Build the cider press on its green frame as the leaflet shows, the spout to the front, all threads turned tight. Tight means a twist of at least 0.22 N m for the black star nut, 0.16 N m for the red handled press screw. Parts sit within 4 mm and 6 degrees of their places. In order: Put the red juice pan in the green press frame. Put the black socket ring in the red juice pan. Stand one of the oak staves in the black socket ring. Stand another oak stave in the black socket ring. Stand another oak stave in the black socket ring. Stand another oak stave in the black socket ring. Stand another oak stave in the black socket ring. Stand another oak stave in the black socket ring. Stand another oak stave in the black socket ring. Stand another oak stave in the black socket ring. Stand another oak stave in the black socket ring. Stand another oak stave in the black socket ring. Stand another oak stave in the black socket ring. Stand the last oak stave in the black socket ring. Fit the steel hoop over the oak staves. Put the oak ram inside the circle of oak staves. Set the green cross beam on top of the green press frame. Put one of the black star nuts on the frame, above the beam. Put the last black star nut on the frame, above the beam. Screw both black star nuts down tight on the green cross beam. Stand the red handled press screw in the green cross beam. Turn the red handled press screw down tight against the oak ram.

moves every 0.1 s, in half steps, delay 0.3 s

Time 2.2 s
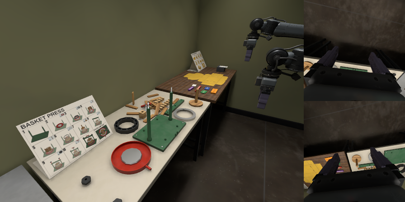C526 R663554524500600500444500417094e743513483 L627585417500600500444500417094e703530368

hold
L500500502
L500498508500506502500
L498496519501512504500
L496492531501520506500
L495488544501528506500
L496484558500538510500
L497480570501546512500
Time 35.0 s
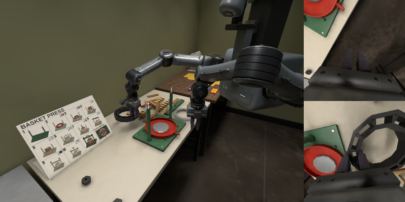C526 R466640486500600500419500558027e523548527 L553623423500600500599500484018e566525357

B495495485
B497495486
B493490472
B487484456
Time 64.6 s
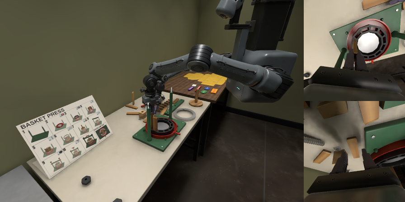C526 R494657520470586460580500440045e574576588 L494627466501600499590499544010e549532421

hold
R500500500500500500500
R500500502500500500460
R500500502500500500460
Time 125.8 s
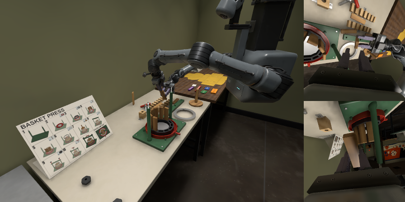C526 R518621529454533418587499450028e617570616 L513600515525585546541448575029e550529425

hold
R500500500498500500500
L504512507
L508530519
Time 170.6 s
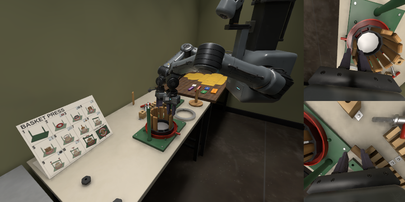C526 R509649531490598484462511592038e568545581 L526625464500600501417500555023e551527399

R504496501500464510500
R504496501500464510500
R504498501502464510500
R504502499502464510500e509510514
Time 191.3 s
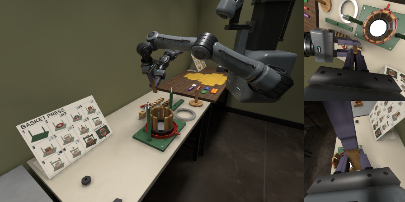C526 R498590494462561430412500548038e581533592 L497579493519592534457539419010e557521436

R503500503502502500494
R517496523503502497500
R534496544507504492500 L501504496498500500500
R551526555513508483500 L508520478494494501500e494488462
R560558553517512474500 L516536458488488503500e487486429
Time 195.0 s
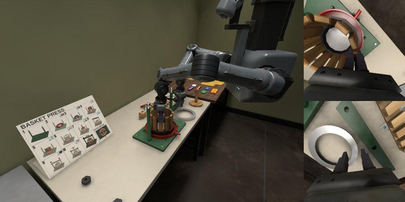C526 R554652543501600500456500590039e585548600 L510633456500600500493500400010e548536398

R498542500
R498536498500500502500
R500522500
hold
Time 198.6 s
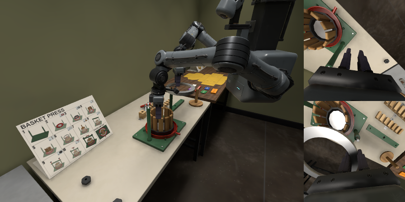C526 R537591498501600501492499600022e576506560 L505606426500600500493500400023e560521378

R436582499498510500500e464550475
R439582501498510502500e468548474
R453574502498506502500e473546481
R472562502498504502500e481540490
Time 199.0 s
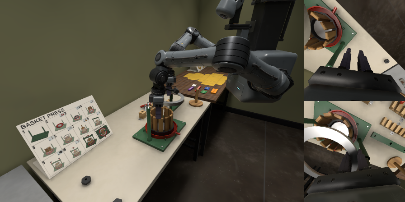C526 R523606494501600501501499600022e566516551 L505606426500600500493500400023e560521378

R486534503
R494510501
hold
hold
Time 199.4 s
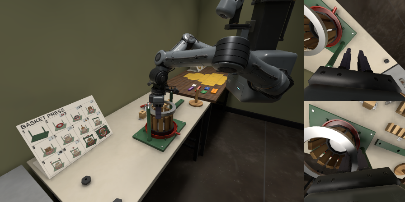C526 R513622494500600501506499600022e560526546 L505606426500600500493500400023e560521378

R500516500496500499500
R500530502
R500534502
R500528500
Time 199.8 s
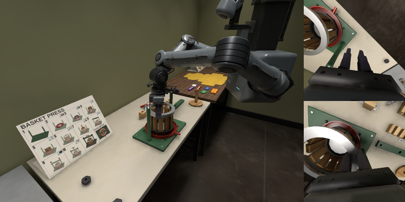C526 R512624494500600501506499600022e559527546 L505606426500600500493500400023e560521378

R500516498496500501500
hold
R500502502
hold
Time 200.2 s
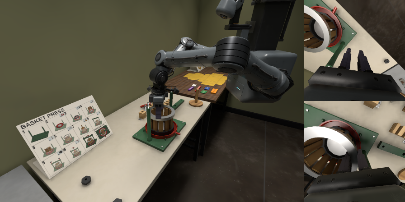C526 R512630495500600500506500600022e558531546 L505606426500600500493500400023e560521378

R500504500500500500511
hold
hold
R500502500500500500500
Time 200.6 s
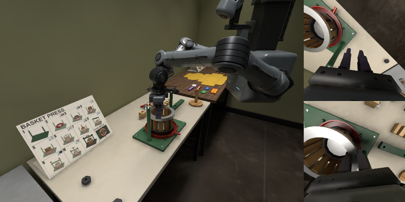C526 R512631494500600499506501600022e558531547 L505606426500600500493500400023e560521378

R500494500
R500472502
R499448506
R497434525
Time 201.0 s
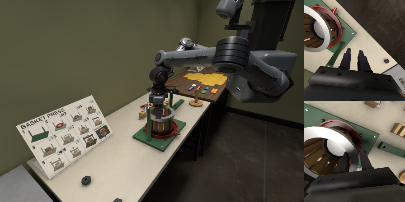C526 R512632494500600499506501600033e558532547 L505606426500600500493500400023e560521378

R495434546
R494464567
R494502575e515492544
R495532560
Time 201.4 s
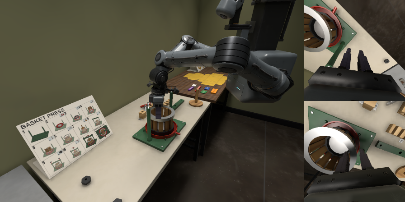C526 R512624496500600499506501600033e560526549 L505606426500600500493500400023e560521378

R496540538
R500528518
R499510504
hold
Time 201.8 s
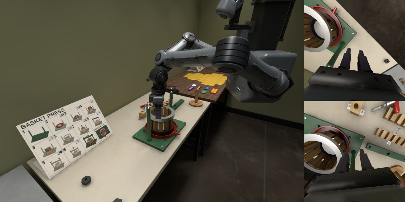C526 R511620511500600499506501600033e564524558 L505606426500600500493500400023e560521378

R500500500
B500500499
B497501490
B492504473
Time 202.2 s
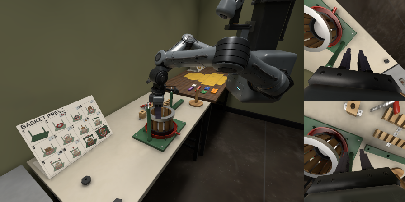C526 R510624513500600499506501600033e563526560 L505606426500600500493500400023e560521378

B487506456
B484508444
B483509440
B484508444
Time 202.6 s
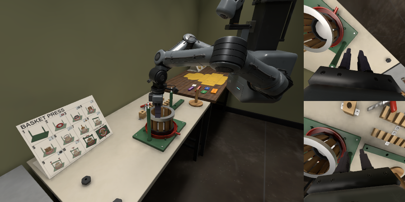C526 R513624517500600499510501599033e568526562 L504606430499600500490500401023e558521381

B487506455
B492504472
B496501488
B496500487
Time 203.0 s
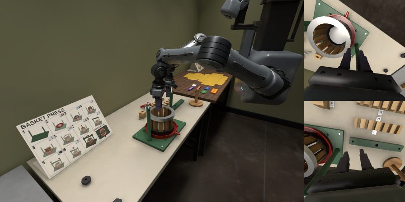C526 R530624535500600499527501596033e591526569 L506606451500600500473500404023e550521392

B491501471
B486503454
B482504443
B481504441
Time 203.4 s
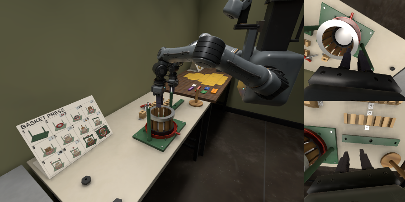C526 R537624541499600499533501594033e601526571 L508606458500600500467500406023e548521397

B483503446
B487502457
B492501474
hold
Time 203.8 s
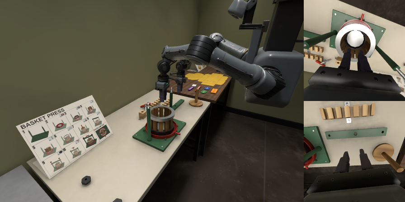C526 R557624554500600499548501588033e624526574 L515606478500600500452500412023e545521411

hold
hold
hold
hold
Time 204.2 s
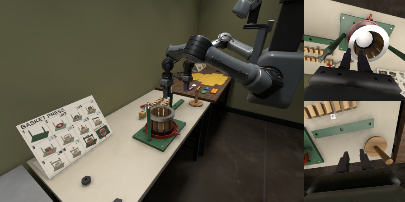C526 R569624561499600499555501583033e638526575 L521606488500600500444500417023e544521419

hold
hold
R518494508500500500513
R539490520
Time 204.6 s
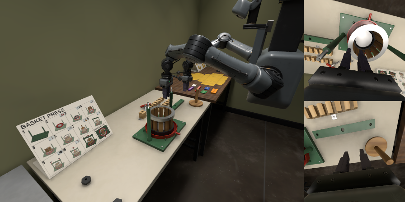C526 R568624560499600499555501583033e637526575 L520606487500600500445500417023e544521419

R558486531
R571482536
R576478539
R576480539502502498500
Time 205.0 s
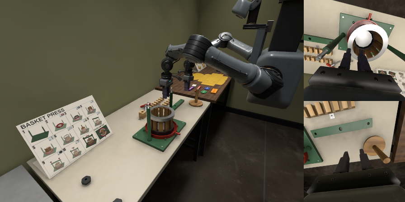C526 R571623562499600499555501583033e641525577 L520606487500600500445500417023e544521419

R576482539e573486525
R571488536
R546512525e546514523
R521534510e512534520
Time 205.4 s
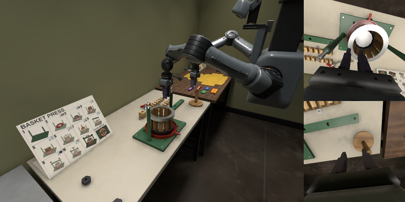C526 R588618571500600500556501583046e657522585 L520606487500600501445500417023e544521419

R504528501e501526512
R500510500
hold
hold
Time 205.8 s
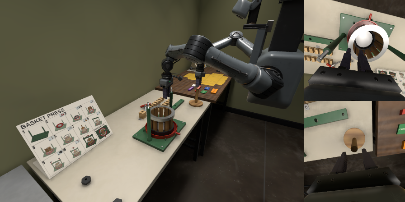C526 R599620576500600500556500583046e667524590 L520606487500600500445500417023e544521419

R498528500
R497556503
R498564502e486546513
R500556500e493544514
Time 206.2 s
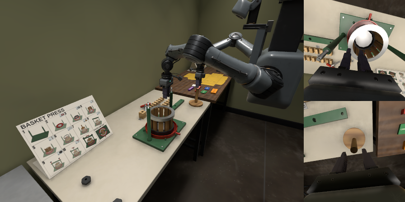C526 R599622576500600500556500583046e667526591 L520606487500600500445500417023e544521419

R500534500e493530508
Re498510502
hold
R500500500500500500460
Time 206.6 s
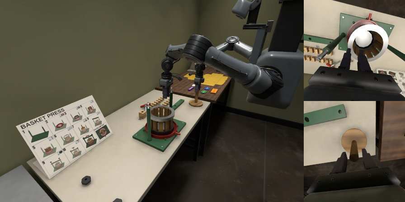C526 R599633577501600500556500583046e664534593 L520606487500600500445500417023e544521419

R500500500500500500460
R500500500500500500460
hold
R500500500500500500460
hold
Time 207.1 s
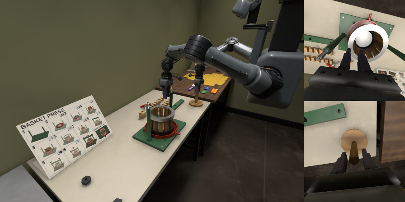C526 R599636577500600500556500583046e664535593 L520606487500600500445500417023e544521419

hold
hold
hold
hold
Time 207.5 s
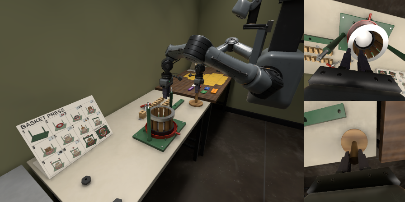C526 R599636577500600500556500583025e663535593 L520606487500600500445500417023e544521419

R500474500 L500476500e508482500
R500450500 L500448500e521458504
R498440500 L498426502e530448506
R500446500 L500418500e539442508
R500466500 L502426500e535450509
R500488500 L500442500e524466509
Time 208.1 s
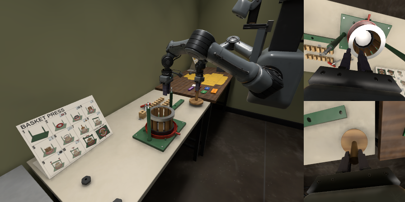C526 R599629577500600500556500583025e665532593 L520599487500600501445500417023e546517419

L500468500
hold
hold
L500500500
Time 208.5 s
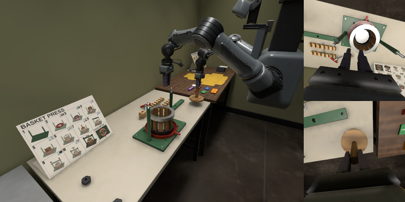C526 R599623577500600500556500583025e666529592 L520584487500600501445500417023e553507420

B501501501
B506505511
B515512529
B522519544
B526523550
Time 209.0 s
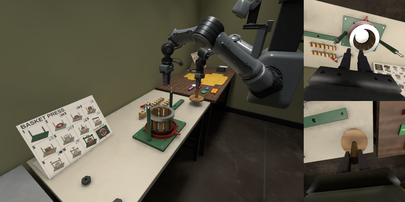C526 R599623577500600500556500583025e666529592 L520584487500600500445500417023e554506420

B524522546
B516515532
B507506515
B507504514
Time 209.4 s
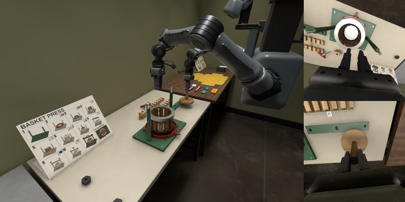C526 R570623565500600500544500590025e640529590 L504583466499600500456500410023e548506406

B516509528
B525515544
B529519551
B526517545
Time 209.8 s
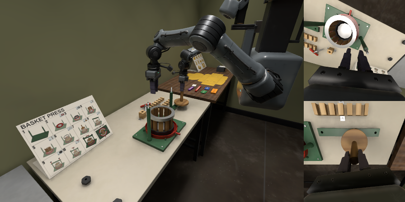C526 R559623559501600500538500592025e623529587 L500584456500600501462501407023e545506397

B518511530
hold
hold
hold
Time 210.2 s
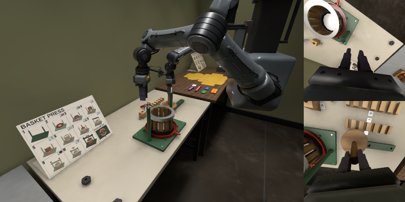C526 R530623542500600500525500597025e592529580 L485583431499600500476500403023e541506381

hold
hold
hold
hold
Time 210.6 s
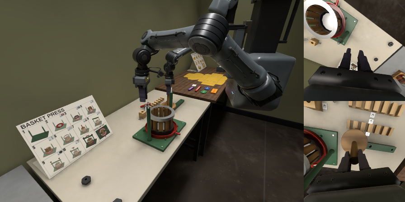C526 R530623542500600500524500597025e588529579 L486584431500600500476500403023e540506379

R489474494
R472446485
R461424480500502500500
R456414477e486440452
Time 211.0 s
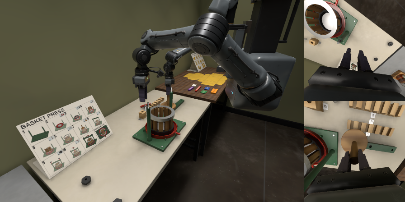C526 R529623541501600500524500597025e588529579 L486584431500600500476500403023e540506379

R453408473500502502500e486434444
R453408473500504502500e487436437
R454412467e483442430
R452414459e480450425
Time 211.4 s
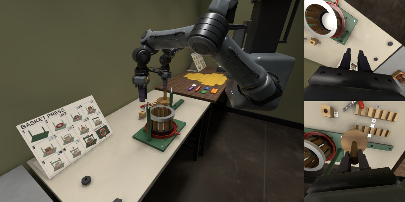C526 R520606536501600500525500597025e585521572 L486584431500600500476500403023e540506379

R453426445502502502500e478454415
R456440430e473464412
R461462414500502500500e468484417
R467480405500504500500e467498423
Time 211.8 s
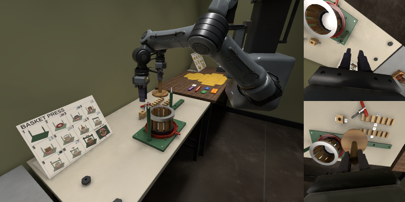C526 R510587528500600500527500596025e581508557 L486584431500600500476500403023e540506379

R477496401e474498428
R488506398500502500500e481496432
R505516399500502500500e485504450
R518524402e487510468
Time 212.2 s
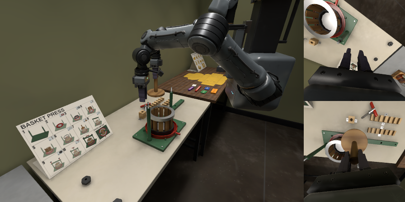C526 R502579509500600500530500596025e574504538 L486584431500600500476500403023e540506379

R534530409500502500500e488510482
R544534419e490510492
R538542439498502500500e487516499
R524542460
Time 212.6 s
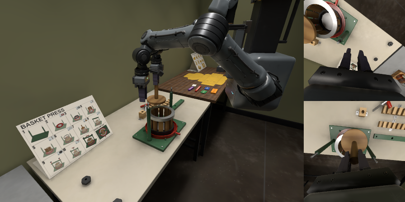C526 R504584487500600501531499595025e570504526 L486584431500600500476500403023e540506379

R512524481
hold
hold
hold
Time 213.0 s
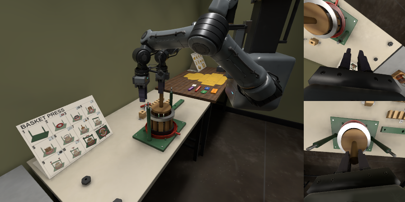C526 R512593475500600500532500595025e567508525 L486584431500600500476500403023e540506379

R496514501
R492530500500500498500
R494534499
R498532500
R500542500
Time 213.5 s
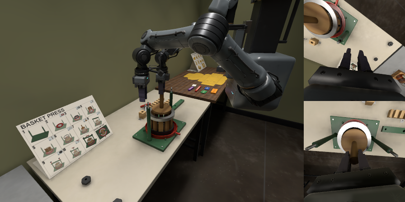C526 R511594475500600500532500595025e567509525 L486584431500600500476500403023e540506379

R500552500
R500560500
R500564500
R502558500
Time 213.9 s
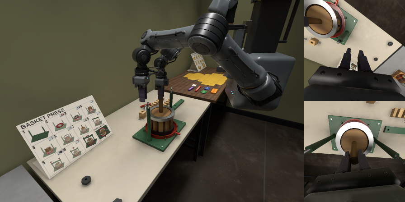C526 R511601475501600500532500595025e563513525 L486584431500600500476500403023e540506379

R502546500
R500536502
R498526500
R500514500e499502494
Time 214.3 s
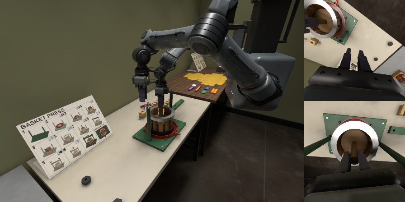C526 R511616474501600500532500595025e559521526 L486584431500600500476500403023e540506379

hold
hold
hold
R500502500500500500514 L497516484
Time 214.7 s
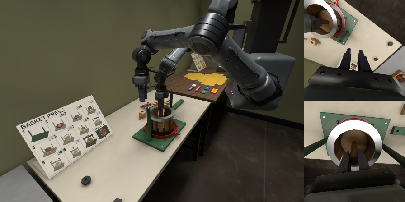C526 R511622475501600500532500595025e558524526 L486584431500600500476500403023e540506379

R500498500 L493534467
R500472500 L487550450
R499444506500498500533 L484560442
R489436535500490500500 L485564438
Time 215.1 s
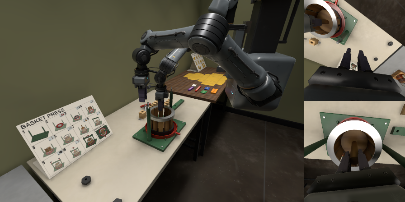C526 R511622475501600500532500595025e558523526 L485584430499600500476500403023e540507378

R483444565500480500500 L485560440e496524464
R479454584500474500500 L490552451
R481464592500472500500 L492538465500500500500
R488472597500470500500 L493522479
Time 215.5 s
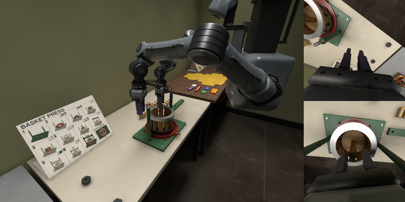C526 R510613478501600500529500596051e561518528 L482597417500600500476500403023e538514369

R500478598502468500500 L496506493
R513484599502468500500
R523490599500470500500e537492568
R531494598500470500500e539504578
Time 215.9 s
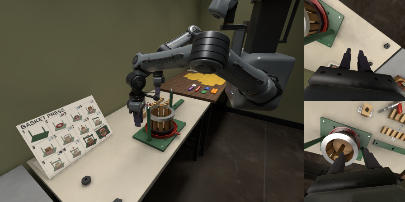C526 R506604497500600500508500600058e567512537 L480606409500600500476500403023e538517364

R535498595500470500500e541508575
R540506592500470500500e545508568
R545516588502468500500e546518572
R548530582502468500500e545524568
